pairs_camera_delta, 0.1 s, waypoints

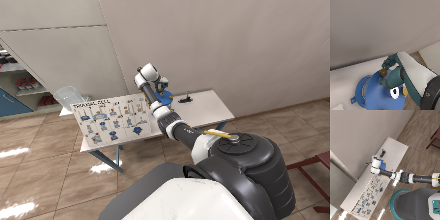R -33 -149 803, 0 65 76, 59 -61 52, 33, tips 15 23 124, 23 71 125, 6 71 126, -10 39 64, -22 39 59. Base. Head -35 50. Camera 714, 0 -64 -77

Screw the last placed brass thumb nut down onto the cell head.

position x=+1 y=+0 z=+0 rotation rx=+0.5 ry=-19.4 rz=-23.3 grip=+1 thumb thumb_x=+0 thumb_y=+0 thumb_z=+0 index index_x=+0 index_y=+0 index_z=+0 middle middle_x=+0 middle_y=+0 middle_z=+0 ring ring_x=+0 ring_y=-1 ring_z=-1 little little_x=+0 little_y=+0 little_z=+0 | base forward=+0 left=+0 turn_left=+0.0
